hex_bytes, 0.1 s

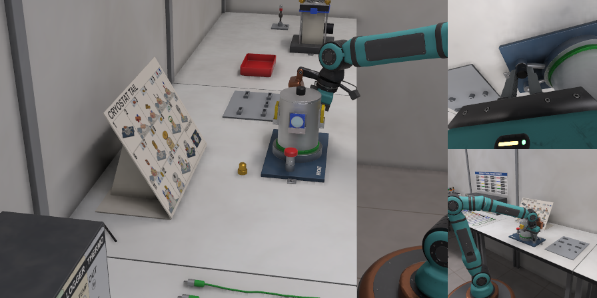R 274 781 1786, -23 97 4, -18 0 -98, 21. Camera 827, 0 44 90, 100 -1 0

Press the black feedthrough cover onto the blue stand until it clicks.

80380080C800800800FFF
